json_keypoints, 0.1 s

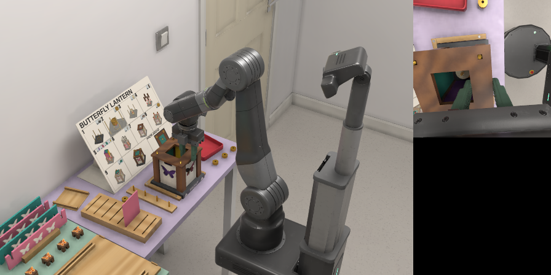R 422 -112 150, 0 0 -100, -100 2 0, 36. Base. Camera -444 1200 1378, 42 -69 -59, -85 -52 1
{"arm": {"points": [421.7, -112.0, 270.1, 449.9, -112.5, 150.1, 393.9, -111.7, 150.1]}, "base": [0.0, 0.0, 0.000]}

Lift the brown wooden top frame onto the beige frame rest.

{"arm": {"points": [421.7, -112.9, 275.6, 444.9, -113.2, 155.6, 398.9, -112.5, 155.6]}, "base": [-0.1, -0.1, 0.000]}
